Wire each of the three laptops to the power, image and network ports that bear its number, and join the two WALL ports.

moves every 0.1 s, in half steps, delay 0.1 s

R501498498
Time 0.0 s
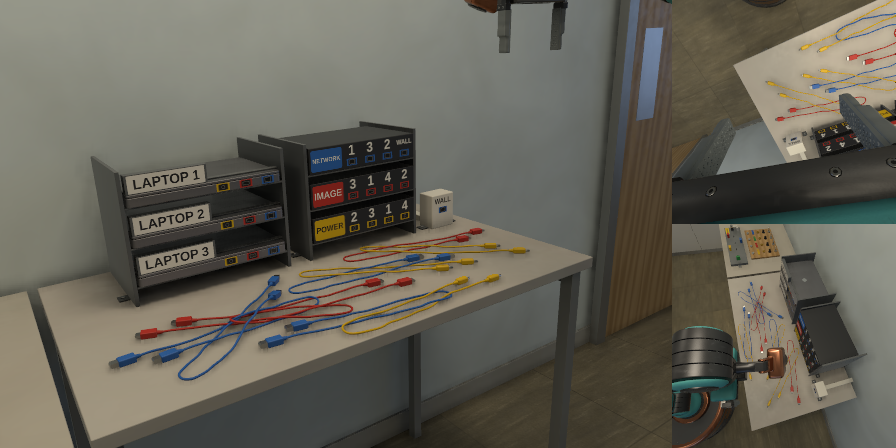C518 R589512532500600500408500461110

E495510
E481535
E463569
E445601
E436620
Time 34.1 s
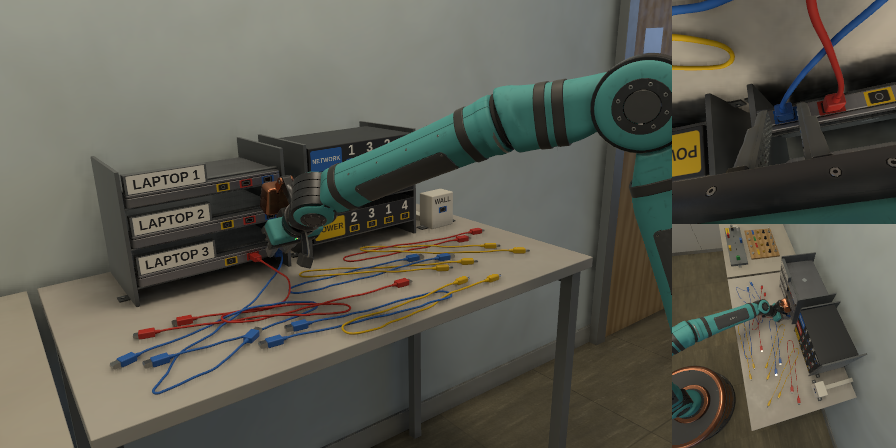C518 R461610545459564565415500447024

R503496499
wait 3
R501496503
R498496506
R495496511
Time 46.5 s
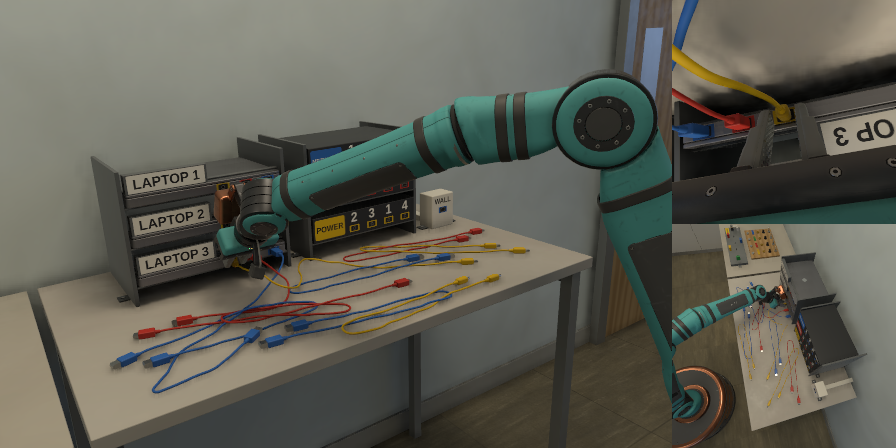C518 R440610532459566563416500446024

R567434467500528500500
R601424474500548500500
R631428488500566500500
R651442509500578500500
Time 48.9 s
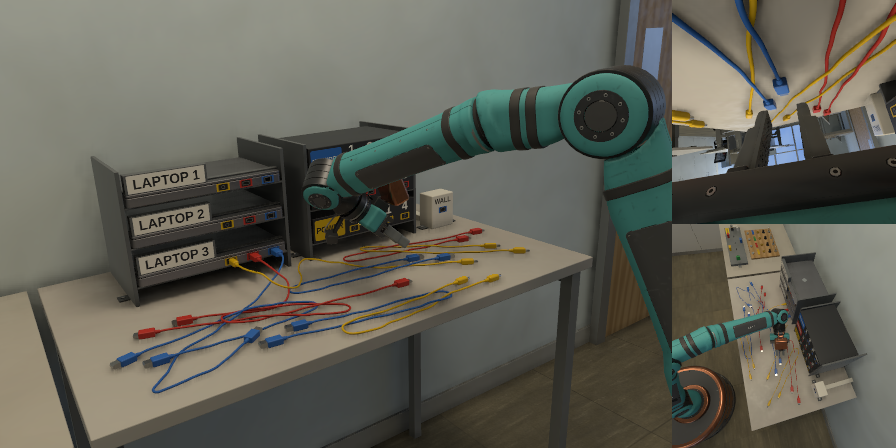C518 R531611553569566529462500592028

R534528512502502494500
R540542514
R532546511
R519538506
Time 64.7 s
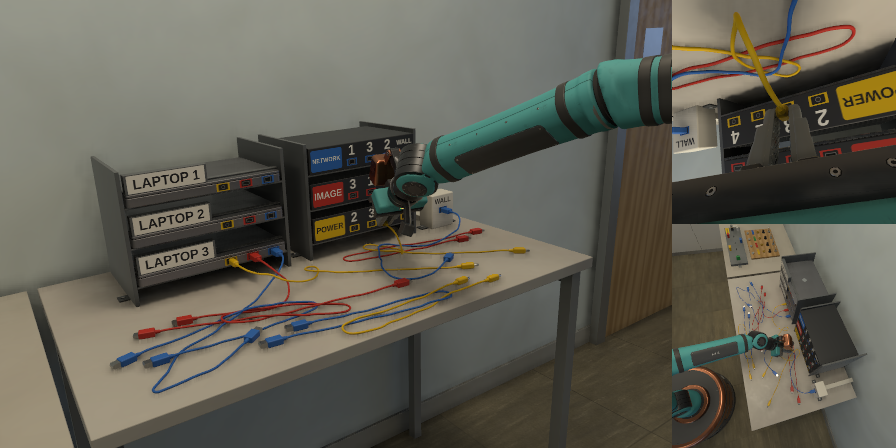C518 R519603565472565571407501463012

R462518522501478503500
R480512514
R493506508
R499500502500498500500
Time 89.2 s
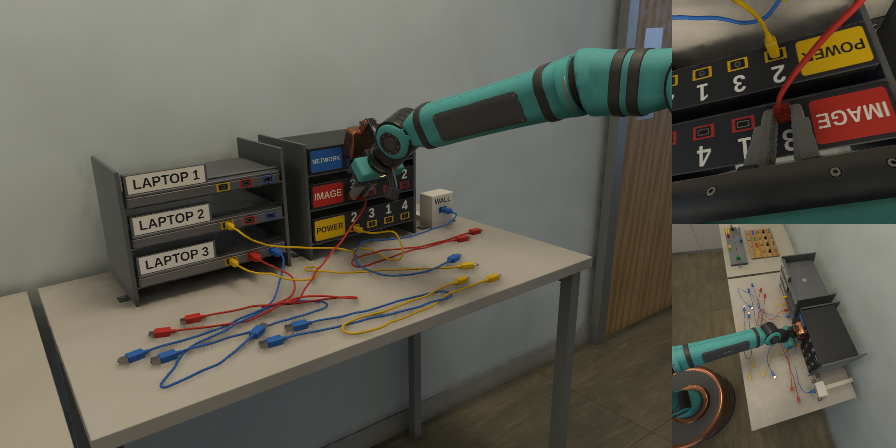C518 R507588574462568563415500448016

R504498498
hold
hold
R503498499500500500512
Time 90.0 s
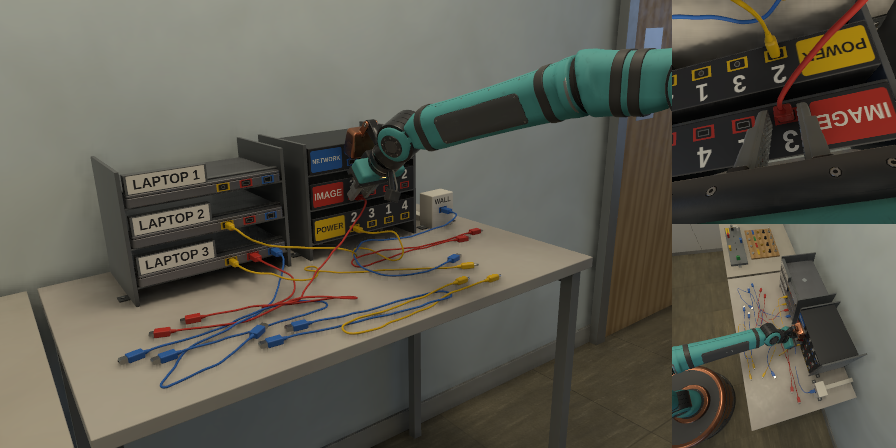C518 R507589574461566564415500448028

R509486489502502501500
R518476478502508501500
R536466464502518501500
R555464451500532500500
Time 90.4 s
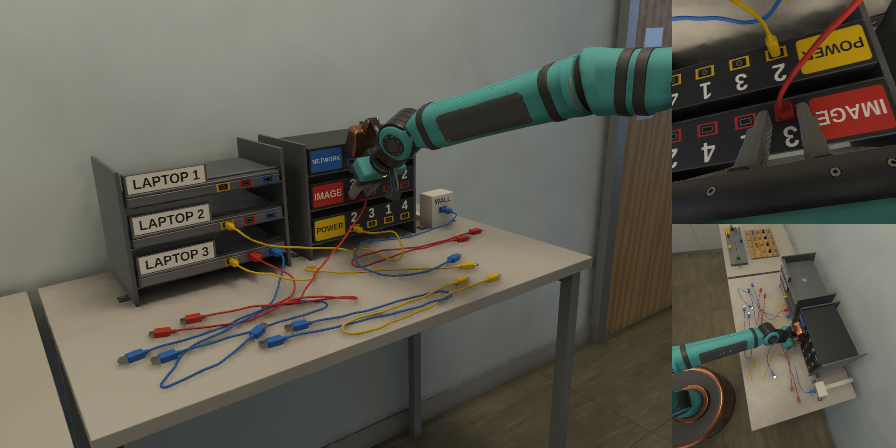C518 R508587572462566565414500449028

R576470440500548500500
R592478431500560500500
R606494426502570501500
R612506424502576501500
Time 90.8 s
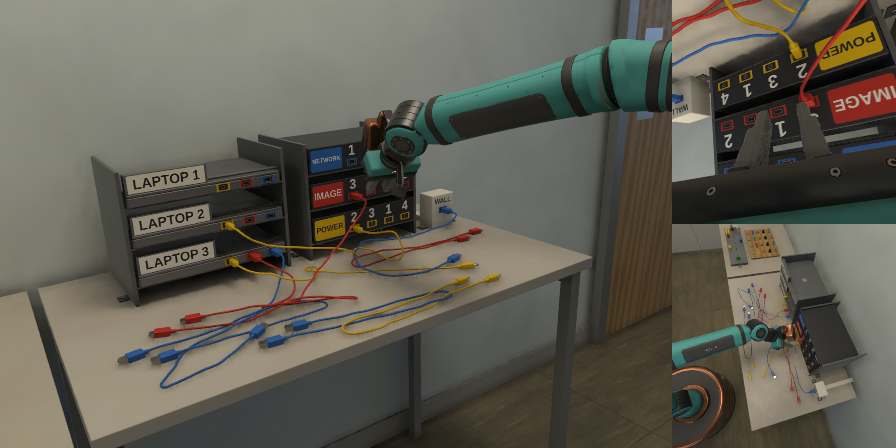C518 R520583563479566572404500472028

R617520423502582499500
R617532424502584498500
R611544428502582498500
R602554434502578498500
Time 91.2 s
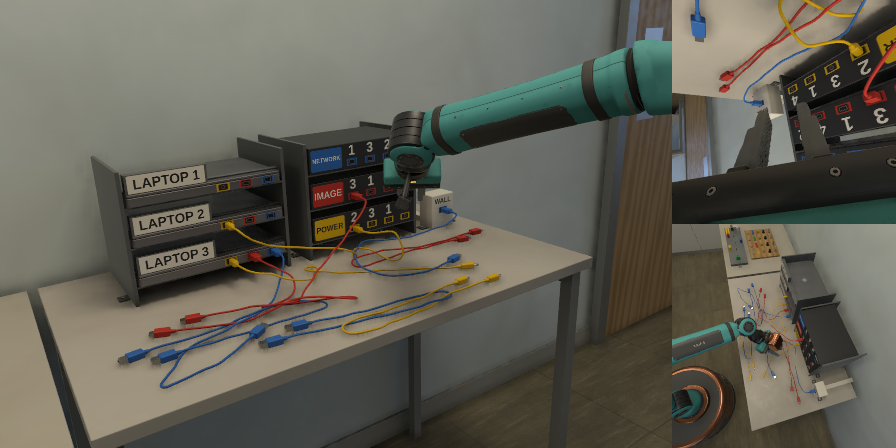C518 R538586551511565575401499515028

R581562446500566498500
R562566457499554498500
R538558473499536498500
R523546484499522498500
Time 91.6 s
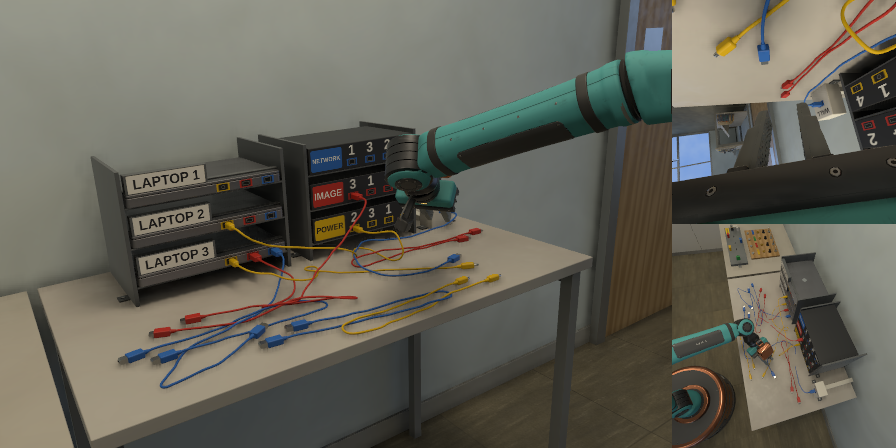C518 R550596543537564567413499549028

R509528492
R505514497
hold
hold
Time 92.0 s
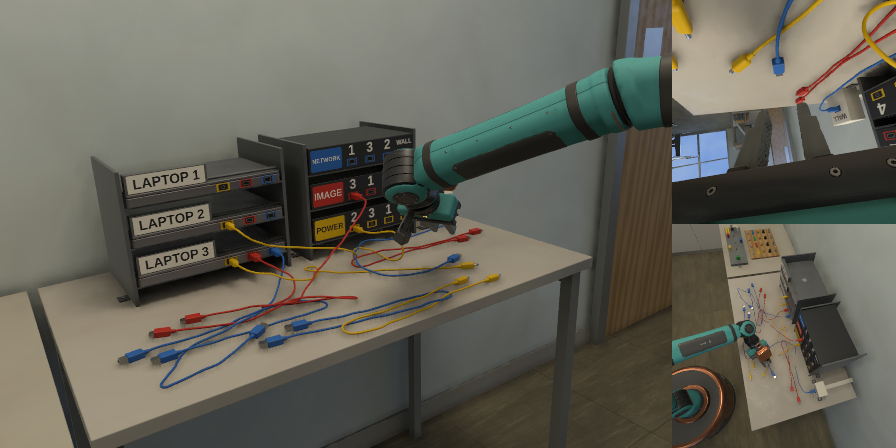C518 R552601541542564564416500554028

hold
R509510511500506500500
R517524522500510500500
R525544534500516500500
R530556540500518500500
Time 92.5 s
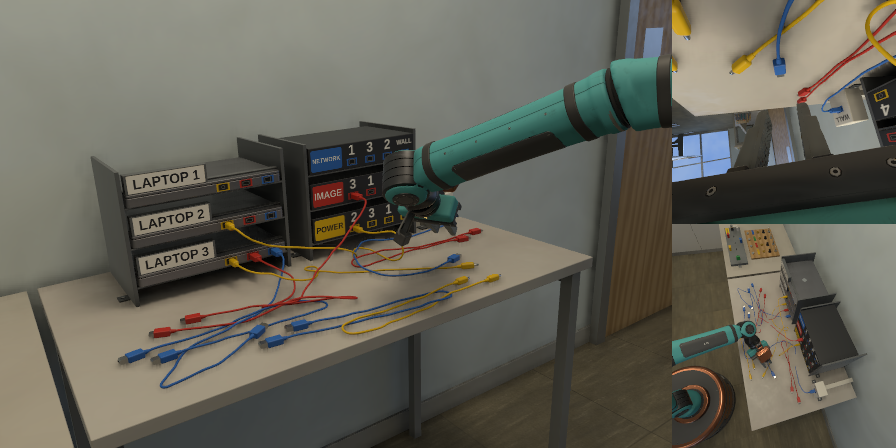C518 R553602543543564563417500556028

R531562540501518502500
R528562537500516500500
R524556530
R518552522500506500500
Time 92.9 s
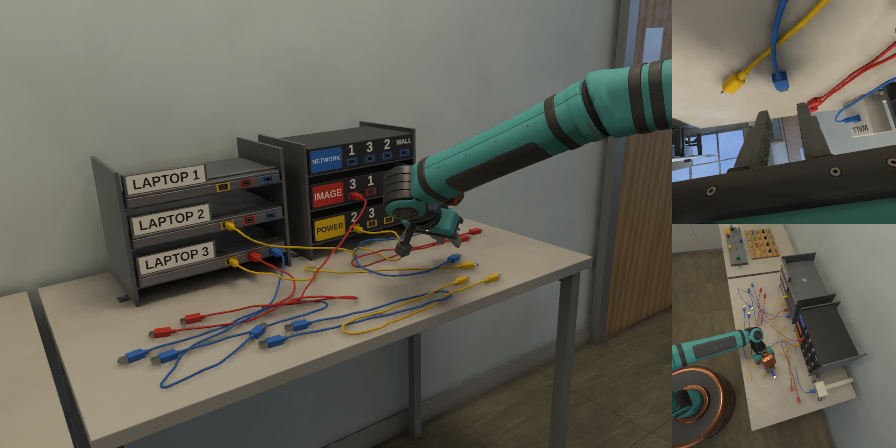C518 R557612549549564559423500564028

R513540512
R511530506
R505518503
R503508500500500500472
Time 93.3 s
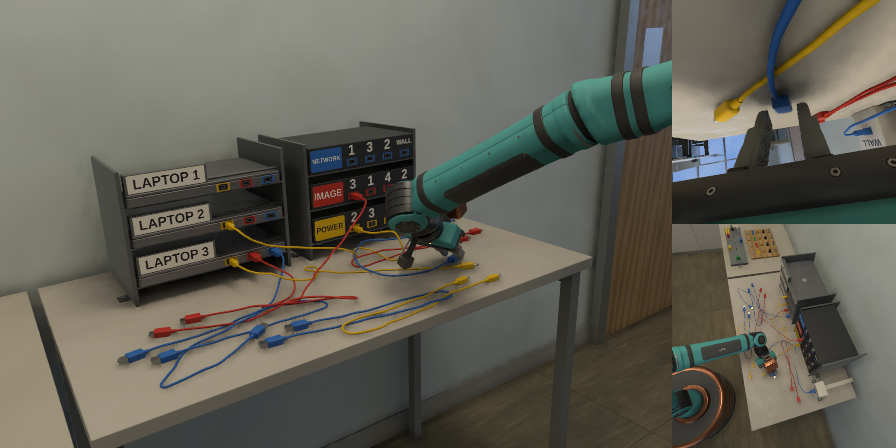C518 R559620552551564558425500566028

hold
hold
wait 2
R502490499
R502482499
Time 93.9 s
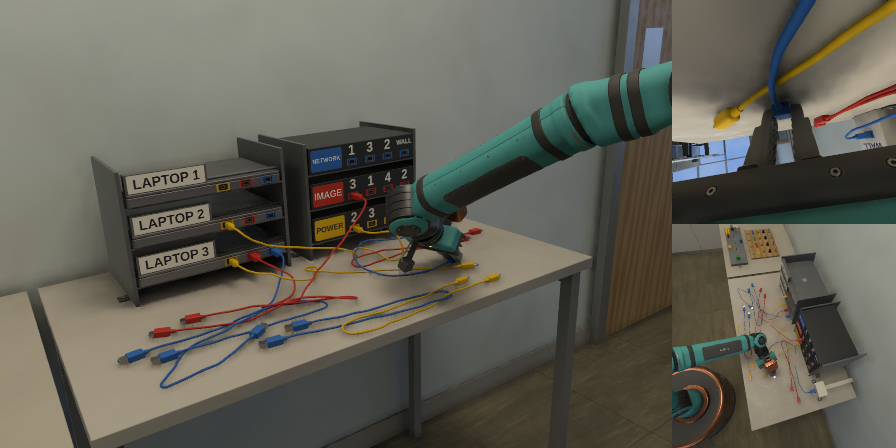C518 R559621552551564558425500566016

R502470499
R502462499
R503462500
R503466500
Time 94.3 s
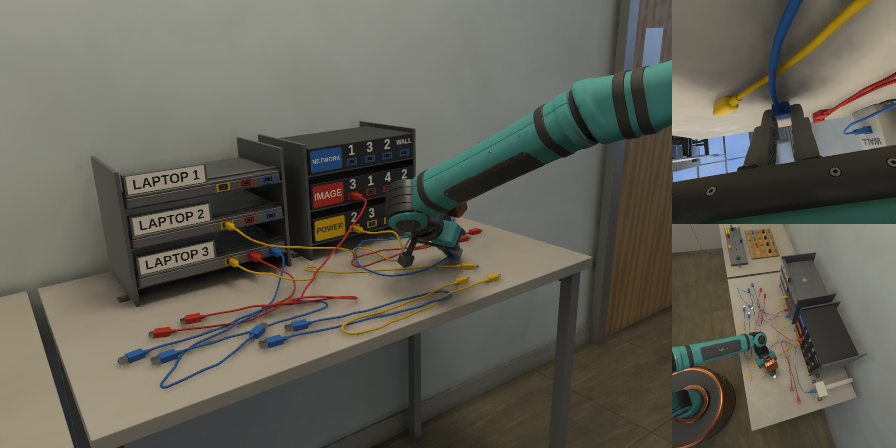C518 R559618552551564558425500566016

R503478500
hold
R502494499
hold
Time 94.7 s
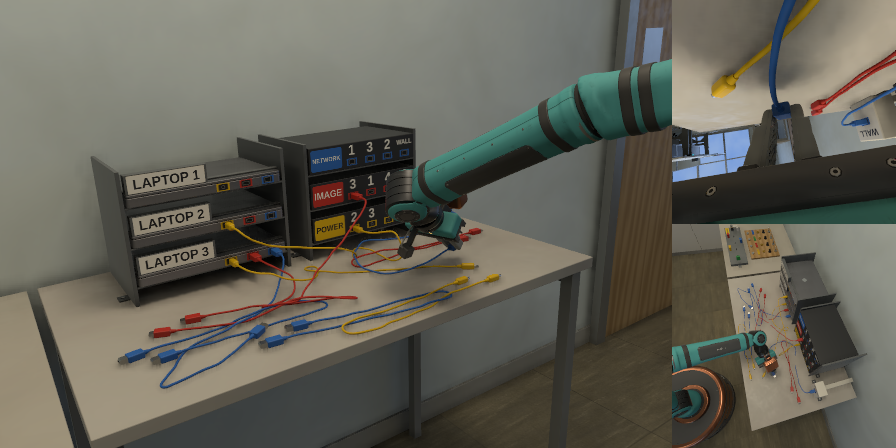C518 R559614552551564557425500566016

hold
R511492504
R526488512
R552486526
R578490541
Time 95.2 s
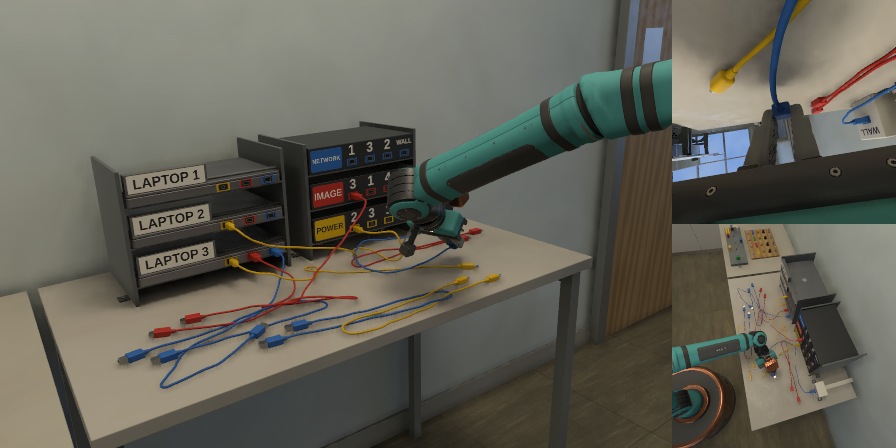C518 R561613553551564557425500566016

R600498554501502502500
R608506560
R601514555500504500500
R586522546
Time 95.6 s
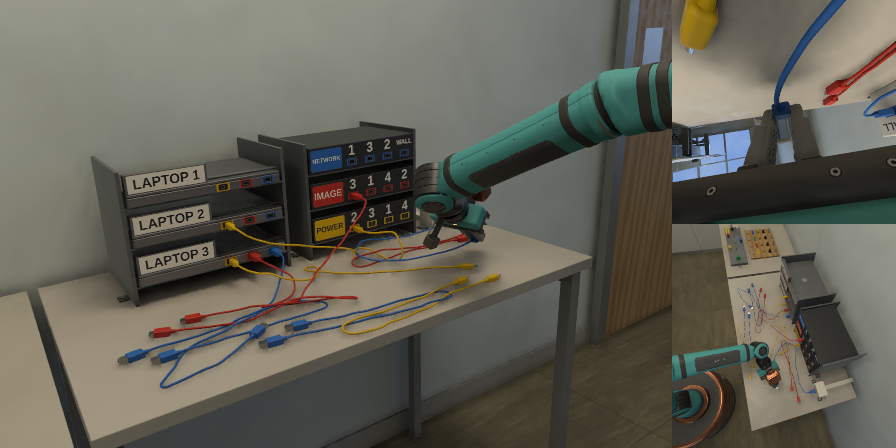C518 R576613562551565557425500567016

R559526530501502499500
R535528517
R517526506
R507524502
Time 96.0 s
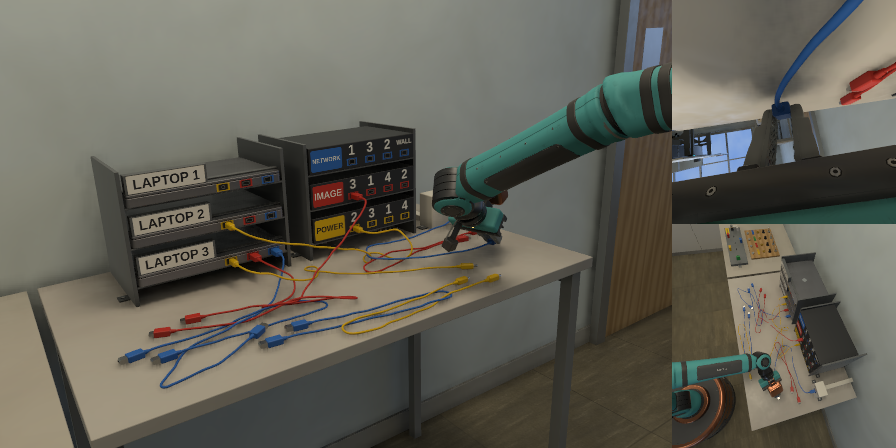C518 R585617567551564557426500567016

R503520500
R501512499
hold
hold
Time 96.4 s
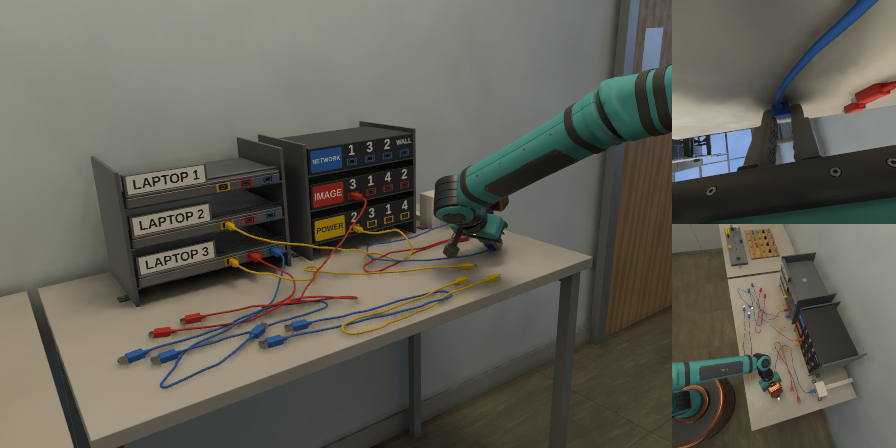C518 R586621567552564557426500567016

hold
R501498499500500500512
hold
hold
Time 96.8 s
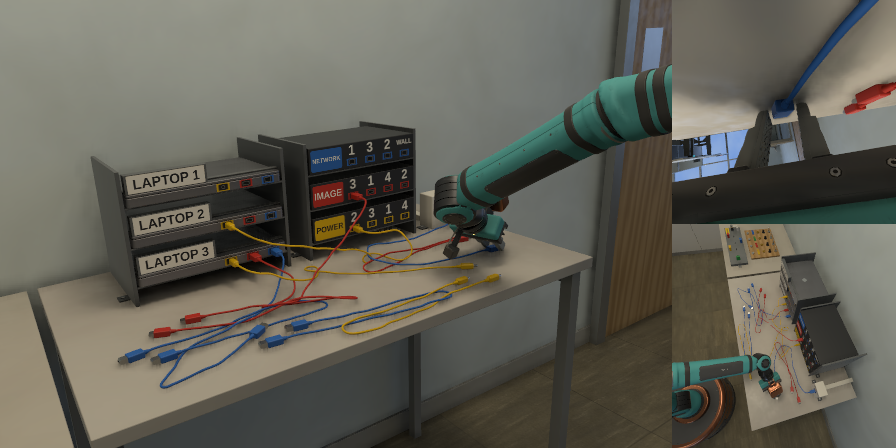C518 R586621567552564557426500567028

hold
R501496499
R499482496500502500500
R493464490500506500506
